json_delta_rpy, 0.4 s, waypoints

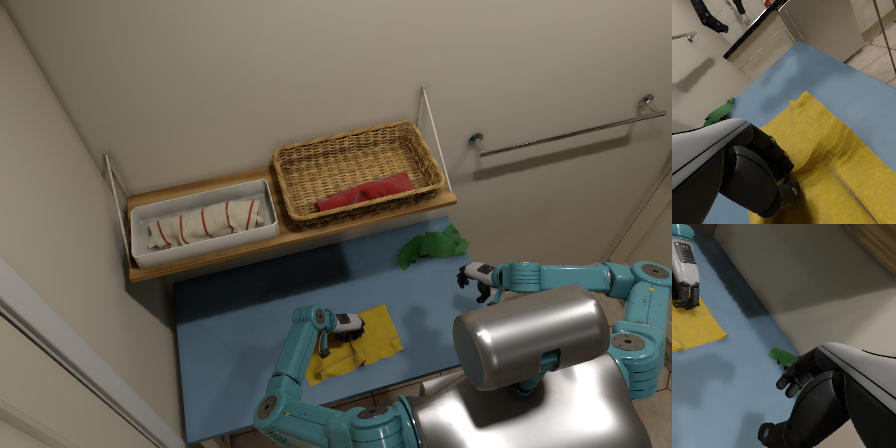R 417 -154 183, 0 0 -100, 95 33 1, 44, tips 15 17 124, 21 76 125, 4 77 125. L 458 181 13, 0 0 -100, -20 98 -1, 11, tips 16 -39 121, 21 -62 123, 4 -66 124. Base. Camera -164 346 1386, 60 -14 -79, -27 -96 -3

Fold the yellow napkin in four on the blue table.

{"right": {"position": {"x": 0.2, "y": 0.2, "z": 0.0}, "thumb": {"thumb_x": 0.1, "thumb_y": -0.2, "thumb_z": 0.0}, "index": {"index_x": 0.0, "index_y": 0.1, "index_z": 0.0}, "middle": {"middle_x": 0.0, "middle_y": 0.1, "middle_z": 0.0}}, "left": {"position": {"x": -1.1, "y": 1.5, "z": -6.6}, "rotation": {"roll": 0.4, "pitch": 0.3, "yaw": 0.0}, "grip": 0.12, "thumb": {"thumb_x": -0.5, "thumb_y": 3.0, "thumb_z": 2.5}, "index": {"index_x": 0.0, "index_y": 0.0, "index_z": 1.5}, "middle": {"middle_x": 0.1, "middle_y": 3.3, "middle_z": 1.5}}, "base": {"forward": -0.1, "left": 0.0, "turn_left": 0.0}}
